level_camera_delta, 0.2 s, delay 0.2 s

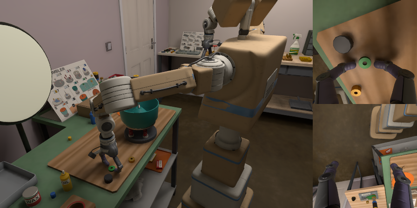R 322 339 1287, 0 100 0, -62 0 -79, 126, tips 0 -74 146, 0 74 147. L -201 631 642, 0 100 0, -76 0 64, 38, tips 0 28 130, 0 -27 131. Base. Camera 1495, -1 45 90, 100 1 0

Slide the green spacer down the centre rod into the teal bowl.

R500500500500500500500 L500505500500501500487t500492500i500507500 B500500500
